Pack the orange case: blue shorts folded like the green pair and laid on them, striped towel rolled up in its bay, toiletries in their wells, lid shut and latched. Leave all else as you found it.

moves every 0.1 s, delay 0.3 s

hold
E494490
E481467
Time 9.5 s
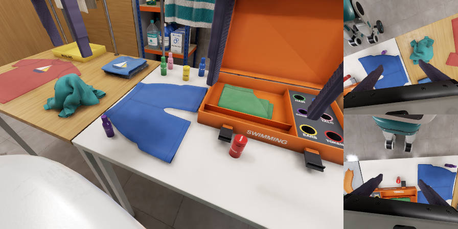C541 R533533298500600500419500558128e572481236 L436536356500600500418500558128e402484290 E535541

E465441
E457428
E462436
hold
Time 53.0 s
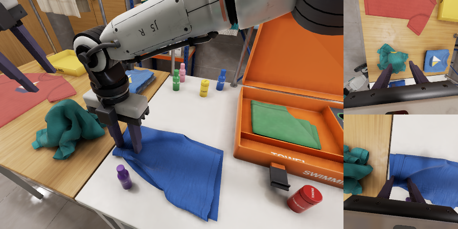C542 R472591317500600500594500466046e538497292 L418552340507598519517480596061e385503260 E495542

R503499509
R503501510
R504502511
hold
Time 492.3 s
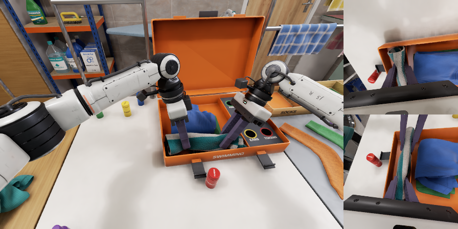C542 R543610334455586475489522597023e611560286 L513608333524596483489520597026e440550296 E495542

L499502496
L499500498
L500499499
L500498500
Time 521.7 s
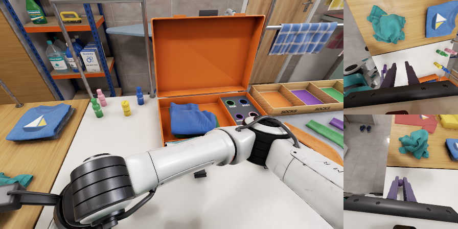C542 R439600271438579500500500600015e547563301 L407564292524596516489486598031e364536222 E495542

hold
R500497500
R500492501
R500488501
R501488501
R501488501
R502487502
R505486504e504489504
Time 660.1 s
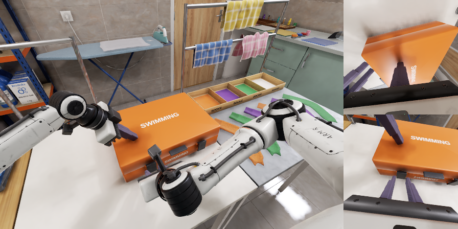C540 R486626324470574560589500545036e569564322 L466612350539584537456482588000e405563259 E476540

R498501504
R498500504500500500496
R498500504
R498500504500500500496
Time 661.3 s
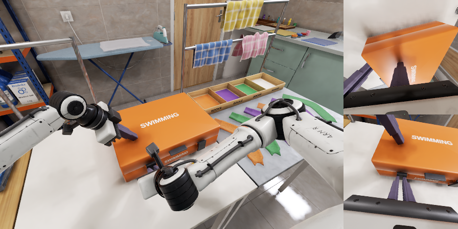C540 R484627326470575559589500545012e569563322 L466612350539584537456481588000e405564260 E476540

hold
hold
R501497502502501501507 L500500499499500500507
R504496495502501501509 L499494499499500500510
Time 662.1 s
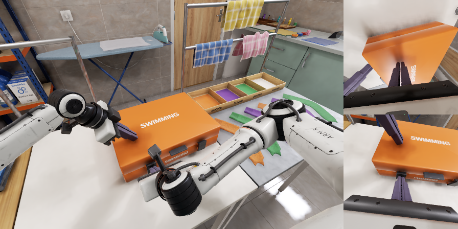C540 R485626324470574560589500545000e570564321 L466611349539585537456482588004e405563259 E476540

R504481495494500497500 L486483488
R504476495494500497512 L482483483500500500507
R505475496494500496500 L479483479
R505475498494500496505 L477484477499500500507e478491481
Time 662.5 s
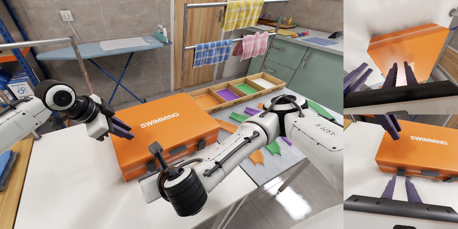C540 R488621320472578556589500545033e570561322 L463603347539585537456482588024e402560258 E476540

R508478499494500497500 L476485476
R514481501494500497505 L476485476500500500507
R520482505493500497500 L477486477
R525482509493500496505 L479488477499501500503
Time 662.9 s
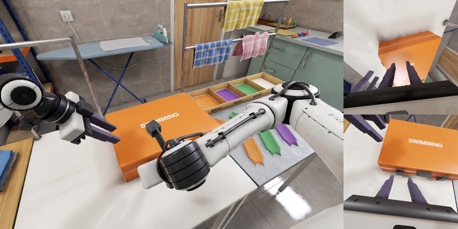C540 R490609319476584549589500545050e571553324 L453596337538585537456482588038e393557251 E476540

R530483511494500496500 L482489479
R533484512494500497505 L483490481499500500504
R533485511493500497500 L484490481
R532487511494501496500 L485490481500500500503
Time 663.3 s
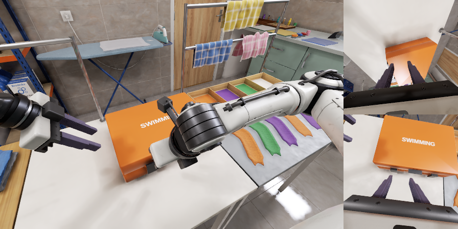C540 R500601321480590540589500546060e581546323 L443590327538585537456482588048e384555240 E476540

R530488510496501497500 L485491481
R529489509497500498500 L485491481499500500504
R530489509497500498500 L486491481
R530490509497500498503 L486492482500501500504
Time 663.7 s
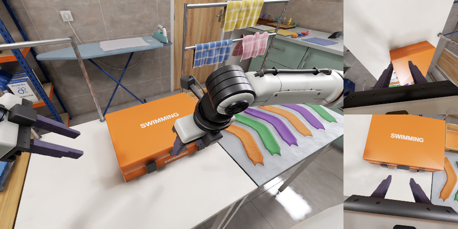C540 R514595326484594531589500545065e597541316 L436585318538584537456481588055e379554232 E476540

R530490508498500498500 L487493481
R531491507498500498500 L487493481499500500503
R532492507498501498500 L487494481
R532493508498501498500 L488494481500500500504
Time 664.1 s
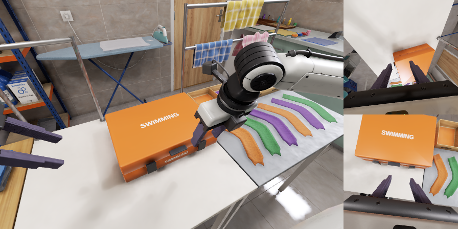C540 R528590330486595527589500546065e610539307 L430581310539585537456482588063e375552223 E476540

R532493507498500499500 L489495481e495492478
R531495506498500499500 L490496483
R519497504 L494497490
R506499501499500499500 L498500497
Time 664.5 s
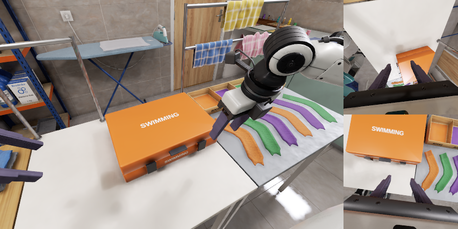C540 R540587333488596524589500545068e619537297 L425578302538585537456482588070e373550213 E476540

hold
hold
hold
hold
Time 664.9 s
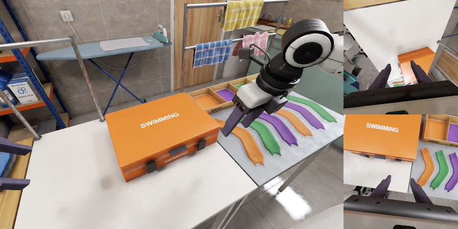C540 R549585334489597522589500545068e624537291 L422577298539585537456482588070e371548208 E476540

hold
hold
hold
hold
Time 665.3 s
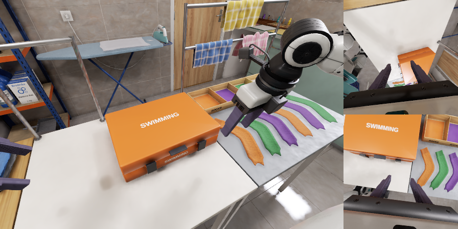C540 R549585334489597522589500545068e623537291 L422577298539585537456482588070e371548208 E476540

hold
hold
hold
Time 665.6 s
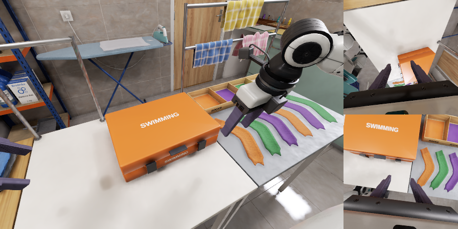C540 R549585334489597522589500545068e623537291 L422577298538585537456482588070e371548208 E476540

hold
hold
hold
hold
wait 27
done
